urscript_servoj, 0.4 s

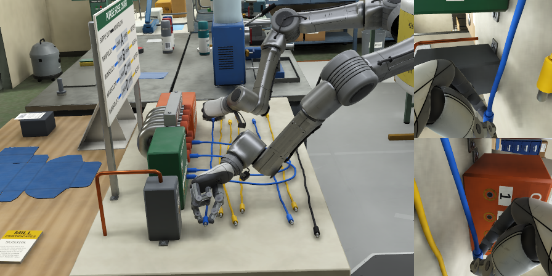R joints 84 30 -121 81 39 -83 77, 760 -258 49, 3 -82 -57, 100 0 4, 1, tips 17 39 134, 17 64 135, 7 48 68, -11 46 60. L joints 77 52 -121 78 23 -65 72, 770 487 48, 4 82 -57, -100 2 -4, 2, tips 16 -38 134, 17 -63 135, 7 -48 68, -11 -46 61. Torso joints 766. Base. Camera 703 1628 724, 4 -93 -37, -100 -2 -5
servoj([1.4639, 0.5289, -2.1149, 1.4144, 0.6800, -1.4541, 1.3375]) # right
rq_move(252) # right
set_thumb([0.017, 0.039, 0.134]) # right
set_index([0.017, 0.064, 0.135]) # right
set_middle([0.007, 0.048, 0.068]) # right
set_ring([-0.011, 0.046, 0.060]) # right
servoj([1.3406, 0.9050, -2.1150, 1.3681, 0.4065, -1.1263, 1.2601]) # left
rq_move(251) # left
set_thumb([0.016, -0.038, 0.134]) # left
set_index([0.017, -0.063, 0.135]) # left
set_middle([0.007, -0.048, 0.068]) # left
set_ring([-0.011, -0.046, 0.061]) # left
set_torso([0.766])
set_base([0.000, 0.000, 0.0000])

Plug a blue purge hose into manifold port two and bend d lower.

servoj([1.4649, 0.5338, -2.1144, 1.4264, 0.6777, -1.4600, 1.3419]) # right
rq_move(255) # right
set_thumb([0.018, 0.053, 0.130]) # right
set_index([0.019, 0.050, 0.130]) # right
servoj([1.3415, 0.9112, -2.1148, 1.3796, 0.4028, -1.1317, 1.2625]) # left
rq_move(255) # left
set_thumb([0.016, -0.052, 0.130]) # left
set_index([0.019, -0.050, 0.130]) # left
set_base([0.000, 0.000, 0.0005])
